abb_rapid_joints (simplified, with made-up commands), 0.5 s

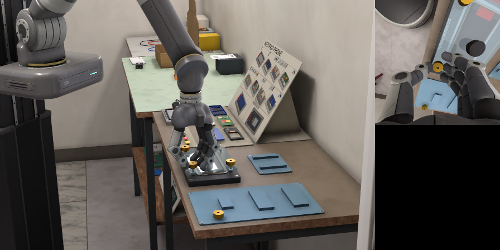R joints 14 43 25 117 149 -31 173, 522 65 862, 0 0 -100, 57 82 0, 22, tips 0 -23 176, 30 17 177, 0 23 178, -30 18 177. Torso joints 832. Camera 1349 -1352 1523, -48 81 -32, 86 50 -2
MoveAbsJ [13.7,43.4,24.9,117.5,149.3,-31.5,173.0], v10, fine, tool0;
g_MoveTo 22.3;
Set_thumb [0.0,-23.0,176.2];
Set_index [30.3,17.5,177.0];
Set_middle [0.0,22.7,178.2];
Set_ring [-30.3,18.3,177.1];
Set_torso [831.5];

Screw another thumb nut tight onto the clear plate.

MoveAbsJ [14.5,43.7,25.9,117.4,148.1,-32.0,170.2], v10, fine, tool0;
g_MoveTo 24.1;
Set_thumb [0.0,-24.4,176.1];
Set_index [30.3,19.0,177.0];
Set_middle [0.0,24.3,178.4];
Set_ring [-30.3,19.5,177.1];
